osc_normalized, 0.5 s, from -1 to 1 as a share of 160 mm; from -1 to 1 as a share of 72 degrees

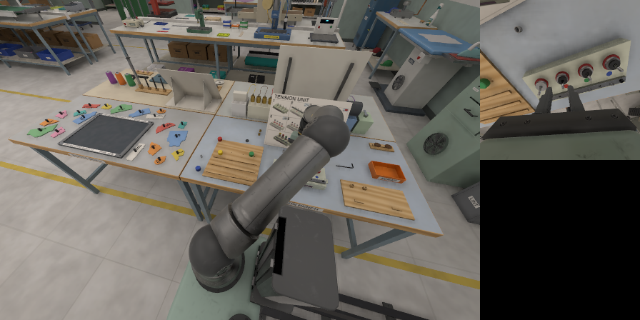R -185 -527 108, 6 24 -97, -97 25 0, 30. Base. Camera -48 75 736, 16 -62 -77, -97 -25 0

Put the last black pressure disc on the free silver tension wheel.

[0.552, -0.333, 0.030, -0.054, 0.016, 0.001, 0.33, 0.000, 0.000, 0.000]
